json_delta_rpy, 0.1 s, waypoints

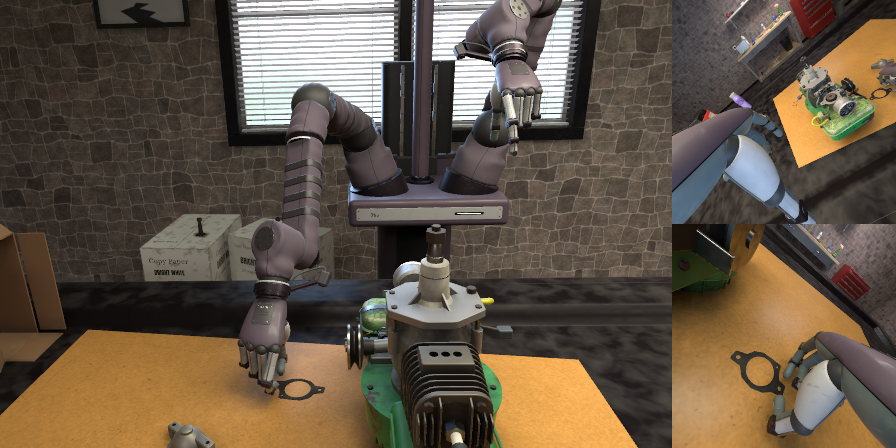R 784 -346 765, 0 0 -100, 99 -13 0, 13, tips 15 21 122, 16 63 122, 7 35 80, -9 32 70, -22 32 63. L 559 80 1146, 0 0 -100, -100 0 0, 82, tips 15 25 137, 15 -109 141, 7 -35 80, -9 -32 70, -22 -32 63. Camera 1528 -204 1316, -95 -4 -32, -3 100 -3

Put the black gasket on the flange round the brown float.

{"right": {"position": {"x": 0.4, "y": -0.2, "z": -3.9}, "rotation": {"roll": -0.4, "pitch": 0.2, "yaw": -0.1}, "thumb": {"thumb_x": 0.6, "thumb_y": -0.4, "thumb_z": 0.2}, "index": {"index_x": -0.4, "index_y": -0.7, "index_z": 0.4}, "middle": {"middle_x": -0.3, "middle_y": 0.1, "middle_z": 0.3}, "ring": {"ring_x": 0.2, "ring_y": 0.0, "ring_z": 0.6}, "little": {"little_x": 0.0, "little_y": 0.0, "little_z": 0.1}}, "left": {"position": {"x": -0.3, "y": -0.2, "z": -0.1}, "rotation": {"roll": 0.0, "pitch": -0.1, "yaw": 0.0}, "thumb": {"thumb_x": -0.1, "thumb_y": -0.3, "thumb_z": 0.1}, "index": {"index_x": 0.5, "index_y": 0.1, "index_z": 0.1}, "middle": {"middle_x": 0.0, "middle_y": 0.0, "middle_z": -0.1}, "ring": {"ring_x": 0.0, "ring_y": 0.0, "ring_z": -0.1}, "little": {"little_x": 0.2, "little_y": 0.5, "little_z": 0.4}}}
